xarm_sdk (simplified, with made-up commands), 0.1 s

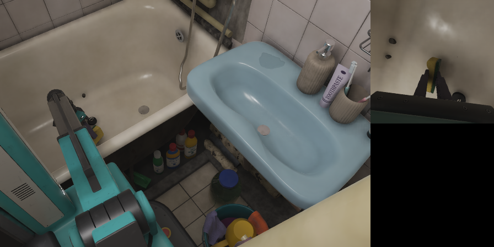R 192 641 70, 23 -33 -91, -35 85 -40, 21. Camera 40 -263 1379, 35 44 -83, 80 -60 2
arm.set_servo_cartesian([191.9, 641.3, 69.7, -156.6, 4.4, -155.5])
arm.set_gripper_position(140)

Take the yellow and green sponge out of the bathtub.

arm.set_servo_cartesian([194.8, 642.5, 112.7, -159.0, 4.1, -157.7])
arm.set_gripper_position(121)
